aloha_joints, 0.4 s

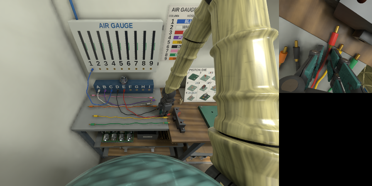R joints 135 10 -3 129 -46 -7 124, 544 -287 889, 0 0 -100, -100 -3 0, 21. Torso joints 712. Base. Camera 130 -16 1564, 70 -14 -70, -19 -98 0
[2.351, 0.177, -0.052, 2.251, -0.800, -0.126, 2.172, 0.18, 0.712, 0.000, 0.000, 0.000]

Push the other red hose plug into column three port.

[2.334, 0.182, -0.076, 2.234, -0.801, -0.122, 2.151, 0.19, 0.711, 0.000, 0.000, 0.000]
